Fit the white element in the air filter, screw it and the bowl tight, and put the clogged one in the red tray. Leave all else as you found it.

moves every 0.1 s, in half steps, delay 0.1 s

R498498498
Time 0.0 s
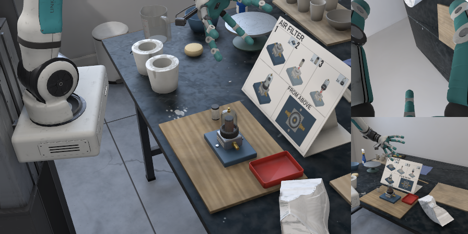C536 R524637526555536425573523564158t500410647i585472647m553573647r447573647l415472647e423560517

R498502500511504496500t500504500i496501500m498497500r502497500l504501500
R497506505529510491500t500507500i493502500m496494500r504494500l507502500
R495512509552520485500t500510500i491503500m494492500r506492500l509503500
R492516514574530481500t500510500i490503500m494491500r506491500l510503500
R493518518583540477500t500509500i491503500m495493500r505493500l509503500
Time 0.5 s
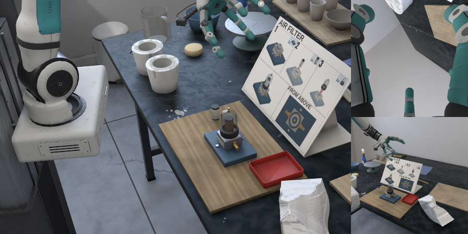C536 R523639528551552431581498559146t500419647i577475647m548566647r452566647l423475647e421560516

R491520518585546477500i496501500m498497500r502497500l504501500
R493522519586552479500t500501500i500501500l500501500
R493524519584556481500t500504501i485505501m490487501r510487501l515505501
R493524519581560486500t500496500i499500500m499499500r501499500l501500500
R491524518577562488500t500500499i500500499m500500499r500500499l500500499
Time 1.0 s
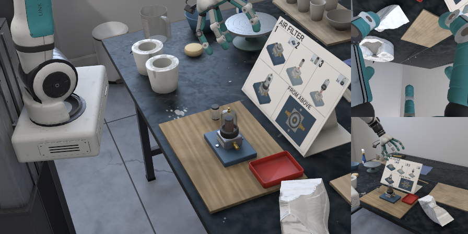C536 R521647535540584465589455494125t500427647i566479648m541556648r459556648l434479648e414558509

R491524518575566489500t500500499i506498499l494498499
R491526518574568493500
R491526518570570496500
R491526518569572500500
R489526520567574502500
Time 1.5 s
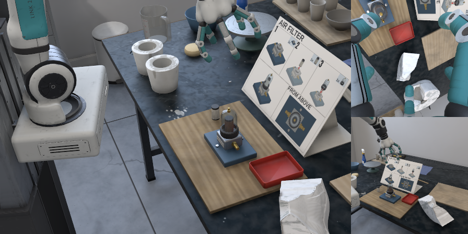C536 R519654542538593502555480419131t500427647i570477647m543559646r457559646l430477647e409557505

R489528518566576505500
R489530520564578507500
R489528520563578509500
R491524518553568511500
R494518513540552509500
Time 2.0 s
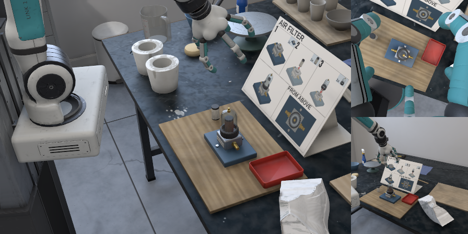C536 R517662549545585527486537408131t500427647i570477647m543559646r457559646l430477647e406557503

R495512507525530506500
R496504501511512502500
hold
hold
hold
hold
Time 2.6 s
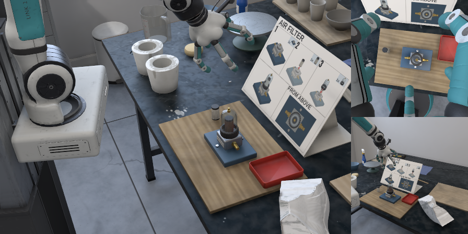C536 R517664550548582531467549420131t500427647i570477647m543559646r457559646l430477647e406557503

hold
R497496496
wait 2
R499500496
hold
R499504496500502502500t500504500i499501500m498498500r502498500l501501500
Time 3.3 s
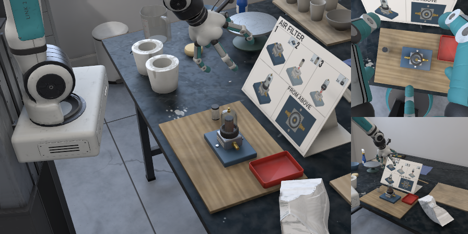C536 R517664550547582531467549419131t500427647i570477647m543559646r457559646l430477647e406557503

R501526496500508514500t500507500i495502500m496495500r504495500l505502500
R503552493499518529500t500510500i492503500m494492500r506492500l508503500
R506586491494530544500t500510500i490503500m494491500r507491500l510503500
R508608490489538553500i491503500m497495500r503495500l509503500
R508616490483542552500t500504500i496501500m497496500r503496500l504501500
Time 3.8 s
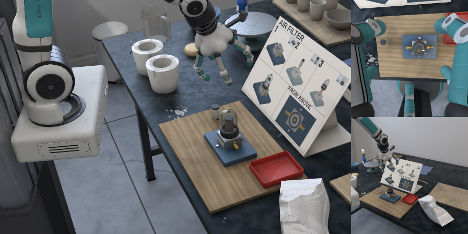C536 R517679549530593522443536426110t500438647i562480647m537551646r463551646l438480647e418558508

R506608489478542547500t500493500
R503588491478534534500t500503500i486504499m490486499r510486499l514504499
R501564494481526522500t500497500i499500500m499499500r501499500l501500500
R497532494490514510500t500503500i499500500l501500500
R497508496t500502500i505499500l495498500
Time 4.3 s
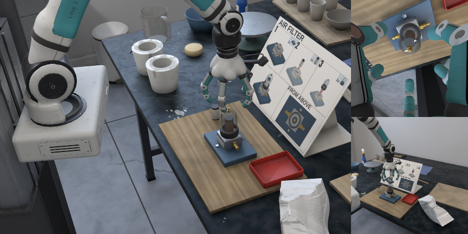C536 R518703547500600500416500446097t500438647i553483647m532544646r468544646l447483647e448570519

hold
Rt500502500l499500500
R498502498t500501500i498500500m499498500r501498500l502501500
R498518498t500504500i494502500m497495500r503495500l505502500
R498540498t500508500i491503500m495492500r505492500l509503500
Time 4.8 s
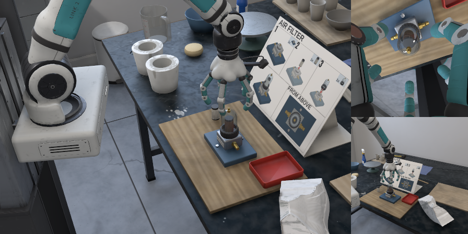C536 R518704546500600500416500446102t500440647i556482647m534547646r466547646l444482647e449571520

R498568498t500511500i489503500m493491500r507491500l511503500
R498586498t500511500i489504500m493491500r507490500l511504500
R496586499t500511500i494502500m494492500r506492500l510503500
R496572499t500505499i493502499m496494499r504495499l507502499
R498552498t500501500i499500500m500500501r500500501l501500500
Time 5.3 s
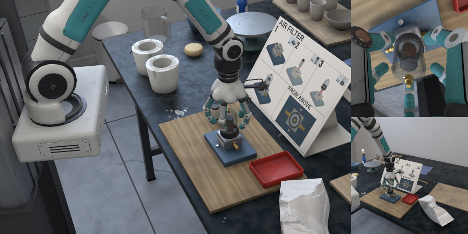C536 R518724547499600500416499446072t500455647i543486647m526536646r474535646l458486647e460579524

R498536498t500502500i496501500m499499500r501499500l502501500
R498518498t500506500i495502500m497497500r503496500l504502500
Rt500509500i491503500m495493500r506492500l508503500
Rt500511500i490503500m493491500r507491500l510503500
Rt500504499i494502499m497495499r503496499l506502499
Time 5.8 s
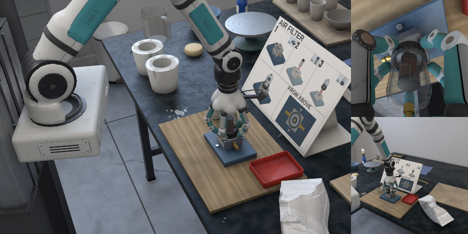C536 R518731547500600500416500446059t500463646i536488646m522531646r478530647l464489646e465584526

Rt500509496i488504495m493490495r507490495l512504495
Rt500514494i480506491m489484491r511484491l520506491
Rt500516493i478507489m487482490r513482490l522507489
Rm488483491l521507490
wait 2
R500496498500484500500
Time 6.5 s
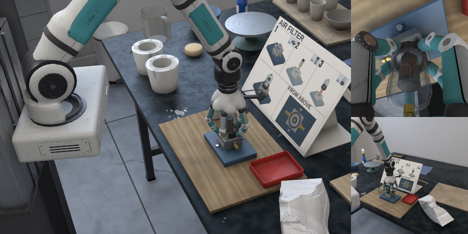C536 R518732547500600500416500446050t500466645i532490645m520526645r481526645l468490645e465584526

R500496500500466500500
R500494502500448500500
R500494502500430500500i479503491m491482492r514484491l521509490
R500496500502412500500
R500494500502400498500
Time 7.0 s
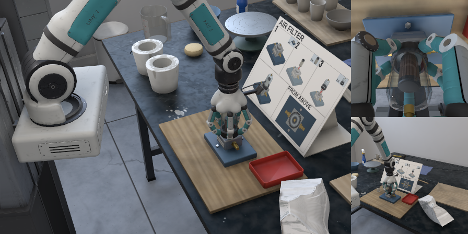C536 R518732547499600500447499415051t500466645i532491645m519527645r480526645l468489645e465584526

R500494500500394498500
R500496500500392500500
R500496500502392500500i478505490m488483491
R500496500502394500500
R498496500500394500500
